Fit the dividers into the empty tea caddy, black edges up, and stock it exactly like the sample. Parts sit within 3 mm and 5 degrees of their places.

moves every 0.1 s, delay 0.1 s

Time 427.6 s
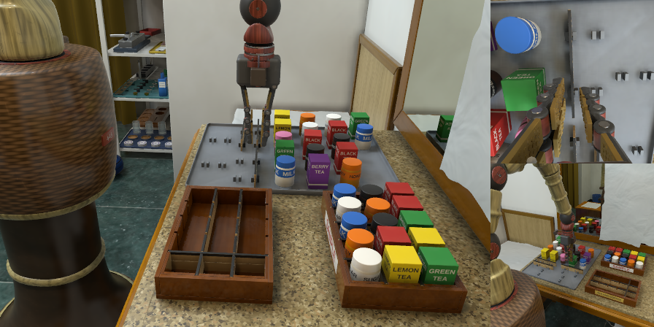C526 R503592478500600500400500503018e446434485

hold
hold
R499499498
R499499497
hold
R499498499
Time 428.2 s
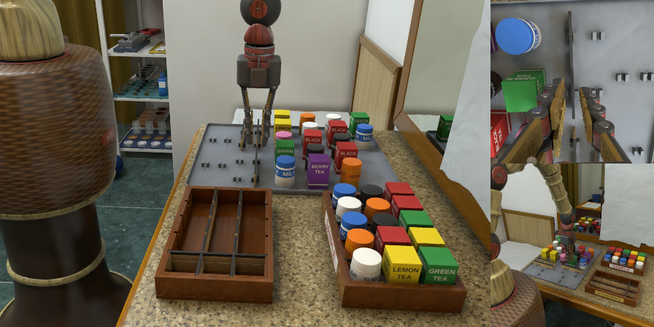C526 R503592478500600500400500503018e446434484

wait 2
R498504495
R498510490
R498517487500501500500
R499520487500501500482
R498517492
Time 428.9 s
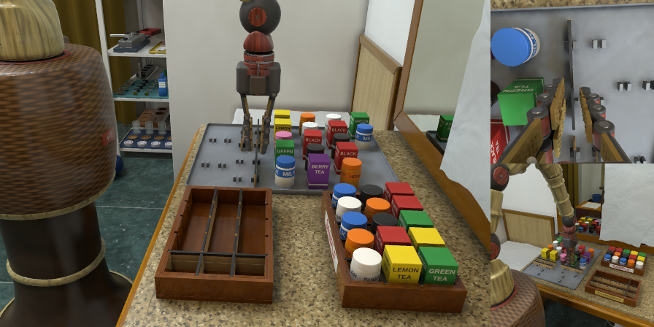C526 R503597475500600500400500503018e448437482

R499510496500500499500
R499504499
hold
hold
hold
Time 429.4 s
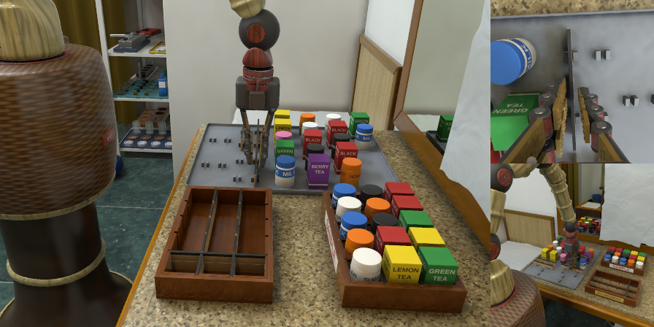C526 R502603473500600500400500503007e451441480

hold
hold
hold
R499490499
R499481499
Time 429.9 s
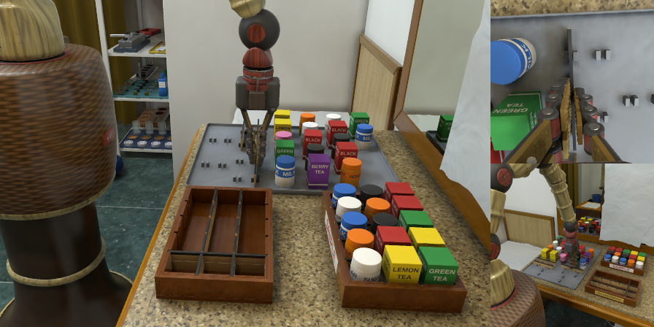C526 R502603473500600500400500503003e451441480

R498471498
R497466496500499500500
R497465490500493500500
R496469483500487501500
R494478475500484501500
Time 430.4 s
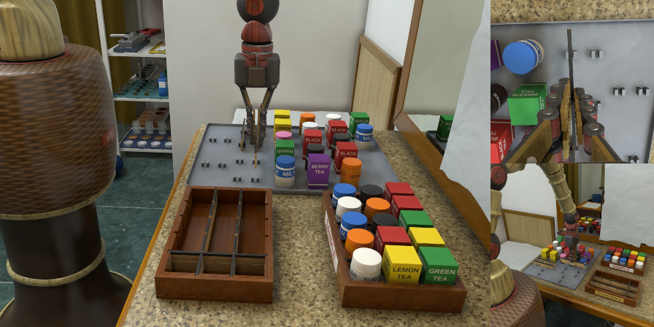C526 R502588470501600500400501499003e443431481

R493485469500482501500
R492491467500481500500
R492495466500481500500
R492498466499481500500
R492499466499481500500
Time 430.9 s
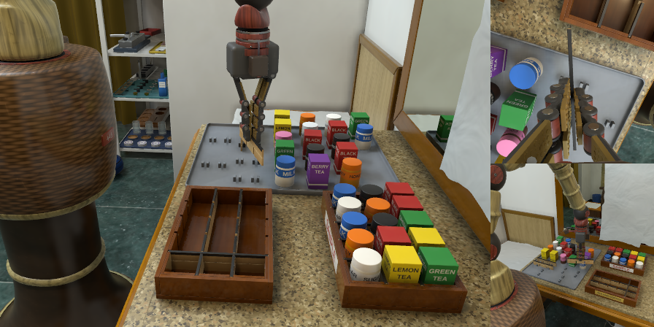C526 R499581455500600501406501466003e438427473

R492499467499481500500
R492499466499481500500
R492498466499481500500
R491498466499481500500
R491499467499481500500
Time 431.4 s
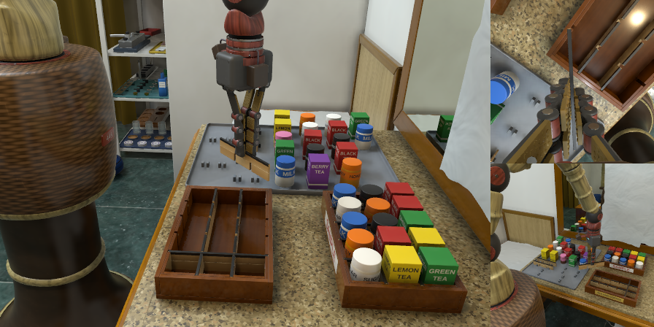C526 R495582436500600501424500435003e436429463

R492499467499481500500
R492498467499481500500
R492498467499481500500
R492499467500481500500
R492499467500481500500
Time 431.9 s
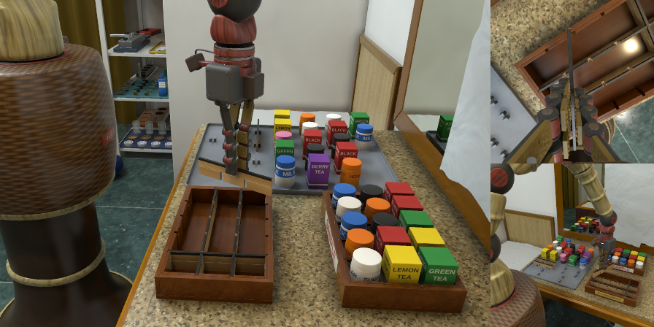C526 R490582415500600501455500411003e433432451

R492501467499481500500
R492505469499481500500
R493511474499481500500
R495517479499483500500
R497517489499489500500
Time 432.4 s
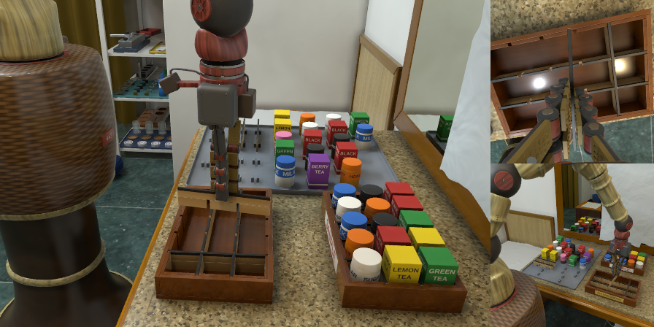C526 R487585400500600501485501401003e433436443

R498512496499494500500
hold
hold
hold
R499499501
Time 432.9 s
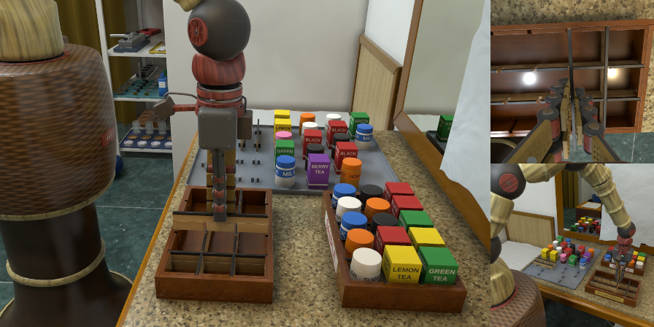C526 R487591396499600500497500400003e434440440

hold
hold
R500498502
R500498503
hold
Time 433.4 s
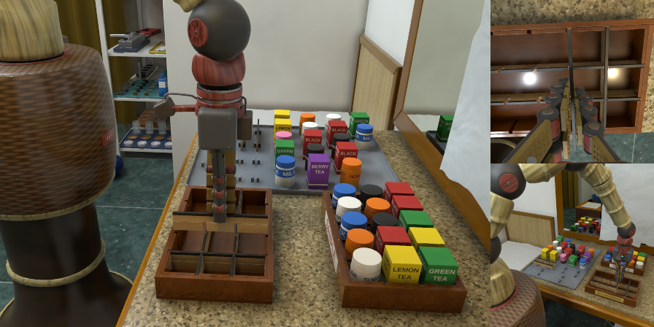C526 R487591396499600500497500400003e435441440

hold
hold
R499502501
R499506501
R499507502
R500505501499500499500
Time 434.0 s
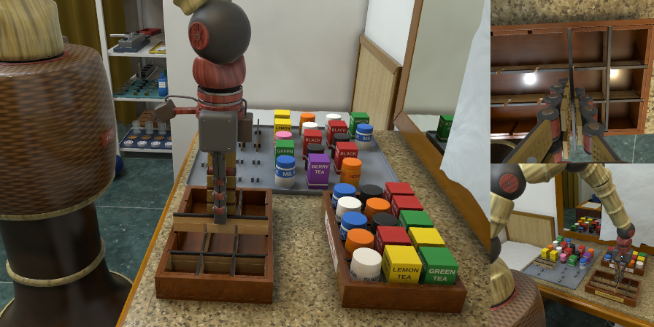C526 R487593397499600500497500400003e435442440

R500502501
hold
hold
R499503501
R499509501
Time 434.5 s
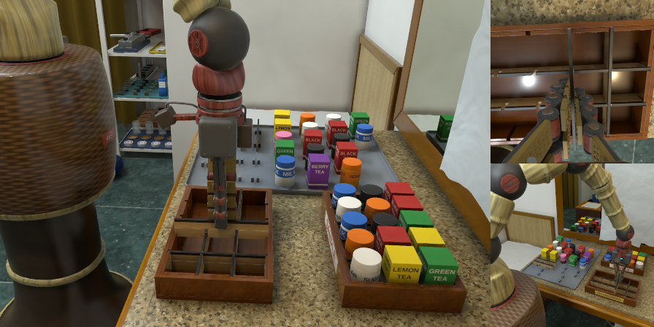C526 R487595397500600499497499400003e436443439

R499512501
R499511500
R499510501
R499506501
hold
